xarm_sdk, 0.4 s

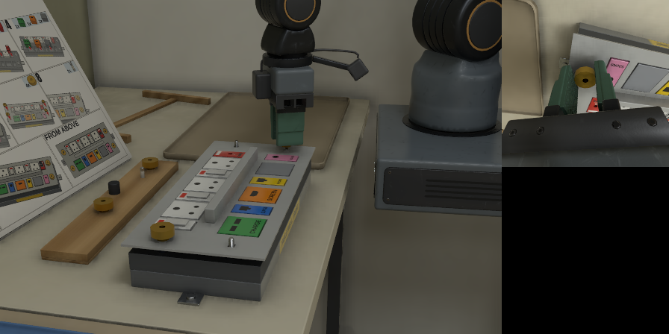R 310 178 80, 0 1 -100, -35 94 1, 24. Base. Camera 189 1116 381, 17 -92 -35, -98 -18 -1
arm.set_servo_cartesian([309.7, 178.1, 80.0, 179.6, 0.0, -159.5])
arm.set_gripper_position(216)
base.move(0.0, 0.0, 0.0)

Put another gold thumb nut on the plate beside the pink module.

arm.set_servo_cartesian([309.6, 178.2, 76.0, 179.5, 0.0, -159.5])
arm.set_gripper_position(1)
